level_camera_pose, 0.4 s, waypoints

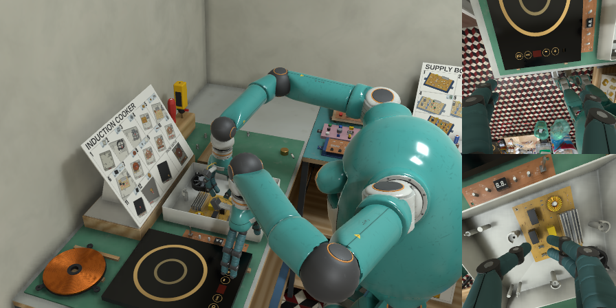R -28 882 1108, -4 100 0, -83 -3 56, 24, tips 0 -21 146, 12 20 147, -12 20 147. L 35 778 763, 1 100 1, 48 -1 88, 126, tips 0 75 145, 12 -74 147, -12 -74 147. Base. Camera 976, 0 55 83, 100 -1 0
R493721527496600500417497556024t500500500i500500500m500500500 L509695441501600501548499588126t500500500i500500500m500500500 B500500500

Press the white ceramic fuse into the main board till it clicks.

R488714530497600500465499593024t500501500
